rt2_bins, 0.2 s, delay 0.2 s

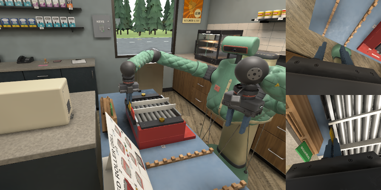R 880 53 194, 1 0 -100, -100 1 -1, 4. L 582 536 281, 0 0 -100, 24 -97 0, 42. Base. Camera 1038 898 613, -26 -88 -40, -96 28 0

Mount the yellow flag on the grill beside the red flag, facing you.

0 128 128 128 129 128 128 209 128 128 128 128 128 128 158 128 128 128
